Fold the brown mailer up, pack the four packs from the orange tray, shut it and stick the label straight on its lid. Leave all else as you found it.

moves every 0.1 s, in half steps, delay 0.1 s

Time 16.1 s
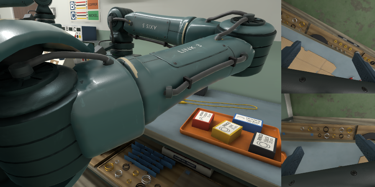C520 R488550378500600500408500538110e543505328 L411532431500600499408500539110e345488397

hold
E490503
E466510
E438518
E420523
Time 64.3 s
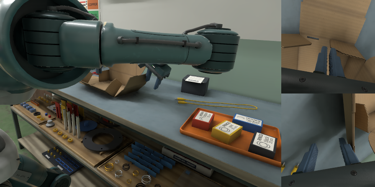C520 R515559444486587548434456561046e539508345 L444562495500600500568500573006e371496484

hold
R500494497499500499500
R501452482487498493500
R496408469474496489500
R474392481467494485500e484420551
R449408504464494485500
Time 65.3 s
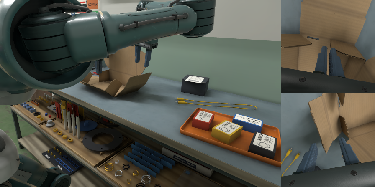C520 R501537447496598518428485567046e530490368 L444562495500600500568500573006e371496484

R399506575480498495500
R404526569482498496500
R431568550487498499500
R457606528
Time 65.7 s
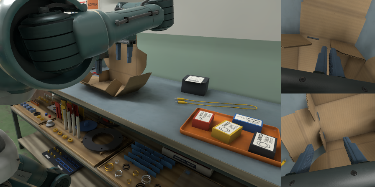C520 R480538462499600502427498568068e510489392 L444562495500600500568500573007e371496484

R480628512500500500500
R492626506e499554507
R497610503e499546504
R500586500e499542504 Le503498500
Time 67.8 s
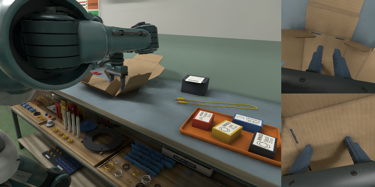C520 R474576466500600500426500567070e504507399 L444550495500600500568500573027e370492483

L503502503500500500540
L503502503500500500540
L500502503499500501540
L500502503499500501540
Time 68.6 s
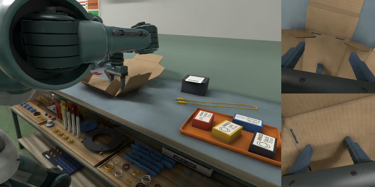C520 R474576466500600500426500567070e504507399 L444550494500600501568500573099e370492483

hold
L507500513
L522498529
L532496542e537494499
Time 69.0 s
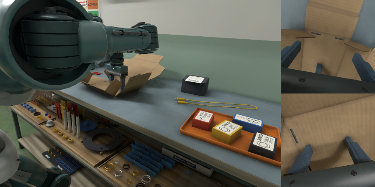C520 R474576466500600500426500567070e504507399 L445550495500600501568500573110e371492483

L535496544e545494499
L534494546e544498497
L535496547e545502496
L529506542496498502500
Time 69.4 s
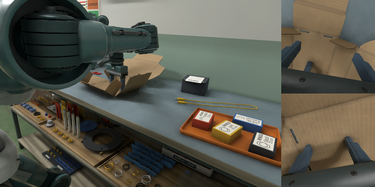C520 R474576466500600500426500567070e504507399 L451548504500600500568500573110e380491483

L519522529490498507500
L505534513488500513500
L490540493486500514500
L486534486490500510500
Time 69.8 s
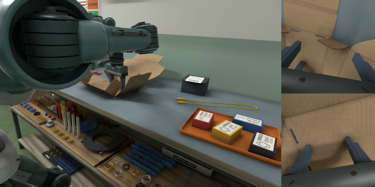C520 R474576466500600500426500567070e504507399 L455551509495600495567507573110e390494482

L491520492
L500508500499500501500
hold
hold
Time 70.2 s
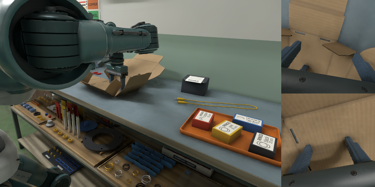C520 R474576466500600500426500567070e504507399 L453556507491599490567514573110e390496482

L500502503
L496502499
L488502489
L480498478496500502500
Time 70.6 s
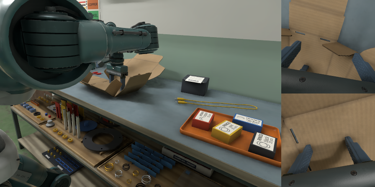C520 R474576466500600500426500567070e504507399 L453556507490599490567514573110e390496482

L469488468490500507500
L464488463488500510500e476486502
L462494461489500512500
L465502464492500509500
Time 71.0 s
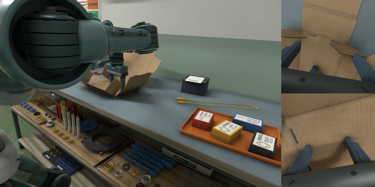C520 R474576466500600500426500567070e504507399 L447553500487598486566519572110e384494483

L468508467
L471514472
L474520475501500499500
L483522481504500496500
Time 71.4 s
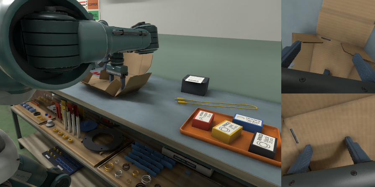C520 R474576466500600500426500567070e504507399 L440554493484597483566524572110e377494483

L491518492508500491500
L500514503507500493489
L506508508500500500500
L510506510493500504478
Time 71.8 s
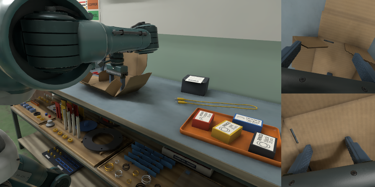C520 R474576466500600500426500567070e504507399 L438557490489599488567516573107e370495484

L513508512493500504500
L513508515496500504480
L516510515499500501500
L514512514503500497480
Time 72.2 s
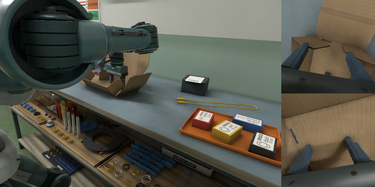C520 R474576466500600500426500567070e504507399 L440557492486598485566520572076e374495484

L514514514507500493500
L512514514512500490480e487494499
L512516514518500484500
L510516512518500484482
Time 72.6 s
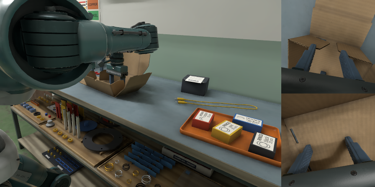C520 R474576466500600500426500567070e504507399 L442558494491599490567513573047e374495484

L506516508512500487500
R503502500499500501476 L503516506507500493485
R504452498 L502518504
R508400497 L502516504500500500488
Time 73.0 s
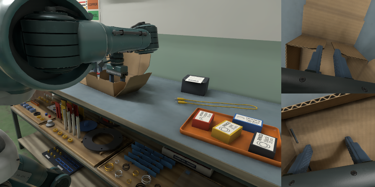C520 R474576466500600500426500567067e504507399 L443560495500600500567500574020e370495484

R508370497 L500516503
R514374494501500501500
R520380488503500500500
R543406472507500501500
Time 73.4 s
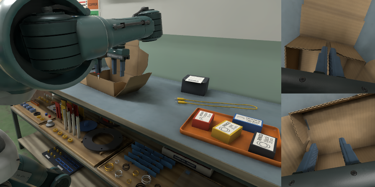C520 R476553465500600500426499568046e507495397 L443561496500600500567500574006e370496484

R571446449513500504500
R595480433519502507500
R600496427520502508500
R597500427519502507500
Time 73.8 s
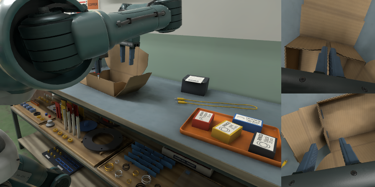C520 R489539456498600510427492568046e521489382 L443561496500600500567500574005e370496484

R597502427520502505500e568516374
R599510431521502507500e555520370
R597522438524502506500e543536370
R578550464526504508500e529552397
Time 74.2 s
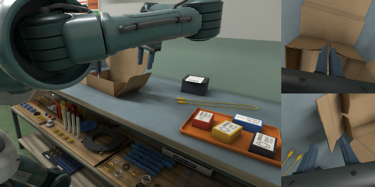C520 R509539441493597525428478566046e536493356 L443561496500600500567500574006e370496484

R547584506529506511500e515560437
R508594538526504511500
R476578552517504508500
R466548545510502504500
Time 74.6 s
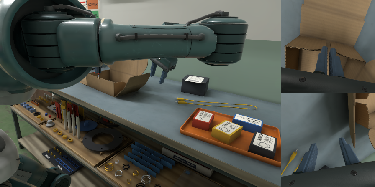C520 R520554439488589543432460562046e540504342 L443561496500600500567500574006e370496484

R479522525
hold
hold
R478474523490500490500
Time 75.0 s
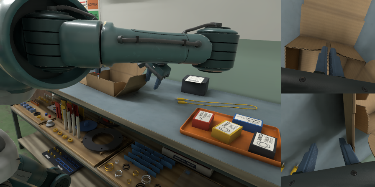C520 R515560445487587547434457561046e539508346 L443561496500600500567500574005e370496484

R454448545480500478500
R439442558474500472500
R439456555472500471500
R442472552472500471500
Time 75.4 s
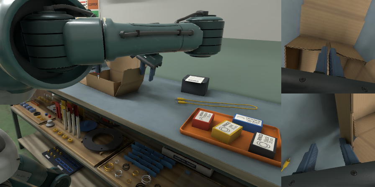C520 R508552452497593537429472565046e535500361 L443561496500600500567500574006e370496484

R446482551475500471500
R457496539483500481500
R472506526491500489506
R485514516496500496500
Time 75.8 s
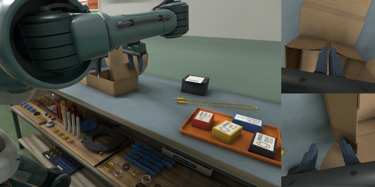C520 R497547462516597521426497568046e521492383 L443561496500600500567500574006e370496484

R488518513499500499511
R489524512
R489528509501498501508
R492532506504498498500
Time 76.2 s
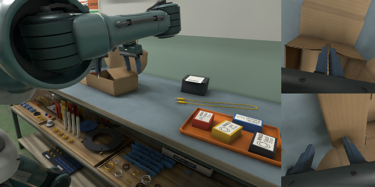C520 R494551464518597518427501568060e517494387 L443561496500600500567500574005e370496484

R494534506507500496500
R496536504508500494500
R496536504508500491490
R494534506508500491500
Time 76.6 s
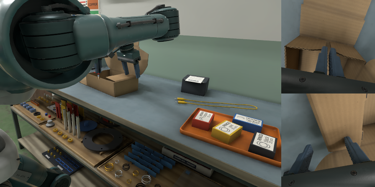C520 R493557466521595523427500568068e517496388 L443561496500600500567499574006e370496484

R493534507510500490482
R493532507512498490500
R493532507511498488487
R495532509511500488500
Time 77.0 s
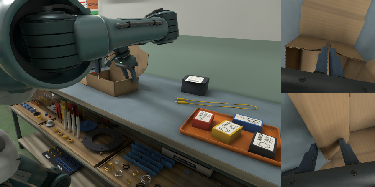C520 R491563467528591531426500568046e517498389 L443561496500600500567499574005e370496484

R497532506510500490493
R500530500507500496500
R504522496501500499491
R508512494
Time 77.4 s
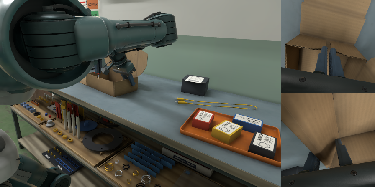C520 R491568467534587537426500567031e516500390 L443561496500600500567499574006e370496484

R510508493499500501490
R511506491497502500490
R511504491496502499490
R513504493494502497490e500488497
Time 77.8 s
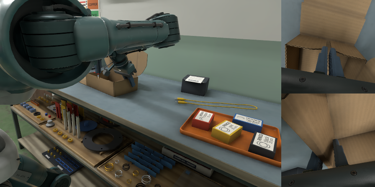C520 R492568466532586539426498567021e518501388 L443561496500600500567499574006e370496484

R513502493494500497490e500488497
R511502494493500496492e497496503
R508502497494502494493
R506500497496502496494
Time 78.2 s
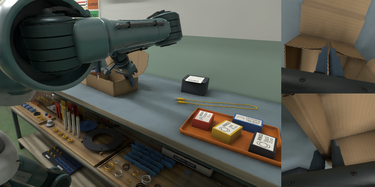C520 R493568465532587539426497567012e519499387 L443561496501600500567499574005e370496484

R503498500497502497495
R503496500
hold
hold
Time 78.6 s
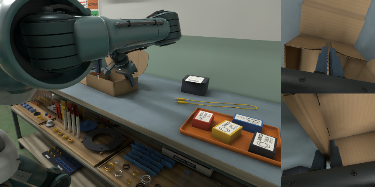C520 R493568465534586537426500568008e518499387 L443561496500600500567499574005e370496484

hold
R501508501500500500508
R501518501
R501526501
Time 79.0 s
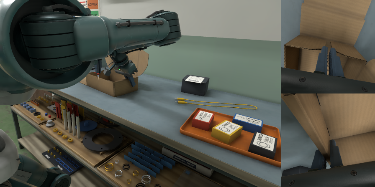C520 R493568465534586537426500567009e518499387 L443561496500600501567499574005e370496484

R501538501499500501508
R501548501
R503552503
R501538501
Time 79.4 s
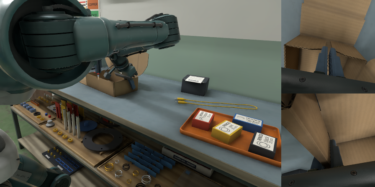C520 R493572465534587537426500567010e518501388 L443561496501600501567499574005e370496484

R501532501
R501530501
R501532501500502500500
hold
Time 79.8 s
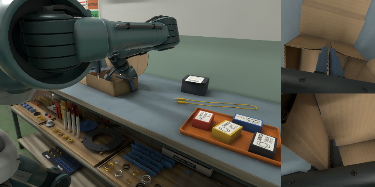C520 R493574465533587537426500567010e518503388 L443561496501600501567499574005e370496484

R501530501500502500514
hold
R503530500
R504532501
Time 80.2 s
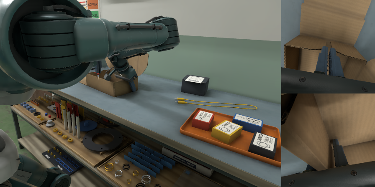C520 R493574465532588536426499567024e518503388 L443561496501600501567499574005e370496484

R504534501
hold
R504534501
hold
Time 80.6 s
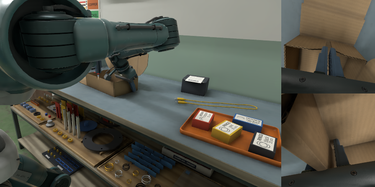C520 R493574465531588536426499567024e518503388 L443561496501600501567499574005e370496484

R506532503503500494506
R506522503
R507510501
R506498503
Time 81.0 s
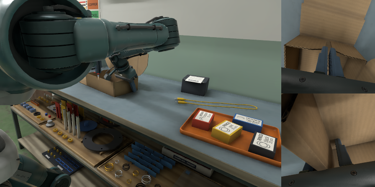C520 R493574465531588536426499567030e518503388 L443561496501600501567499574005e370496484

R504490501
R503490503
hold
hold
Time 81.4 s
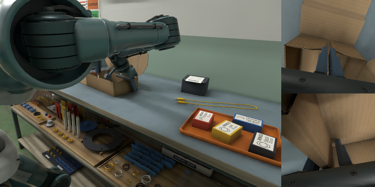C520 R493573465533587536426500567030e518502388 L443561496500600500567499574005e370496484

hold
R500500500500500500470 L500506500
L500502500
hold
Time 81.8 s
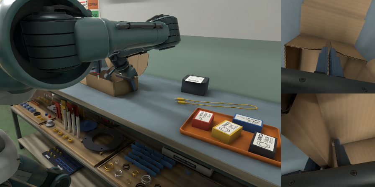C520 R493573465533587537426500567022e518502388 L443561496500600500567500574005e370496484

R501502501
R510502496 L508504494
R522502488 L519504485
R540502478500498500500 L536504474499498501500
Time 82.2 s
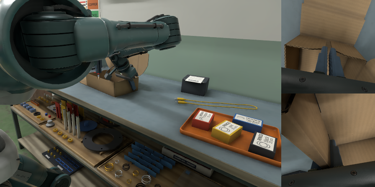C520 R494573465533587537426500567009e518502387 L444561495500600500567500574006e370496484

R554502469 L550502462
R567502462501498499500 L563502455500496500500e558496497
R573502459501498499500 L568502449500496500500e566494494
R571502460501498499500 L567504450500496500500e566494491
